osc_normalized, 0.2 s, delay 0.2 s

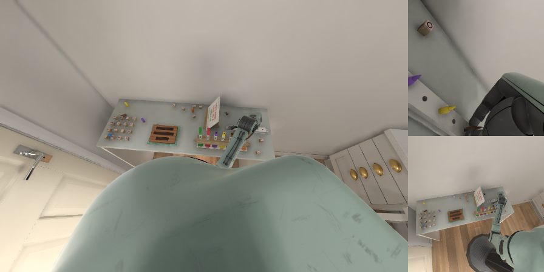R 294 -548 38, -27 -34 -90, 64 -76 9, 0, tips 20 43 148, 22 68 150, 8 52 82, -13 49 73. Base. Head -33 62. Camera 84 -35 775, 39 -25 -88, -54 -84 0

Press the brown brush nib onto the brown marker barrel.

[0.073, 0.122, 0.206, -0.001, -0.001, -0.108, 1.00, 0.000, 0.006, -0.003, 0.000, 0.000, 0.000, 0.000, 0.004, -0.007, 0.000, 0.004, -0.007, 0.000, 0.000, 0.000, 0.000, 0.000]
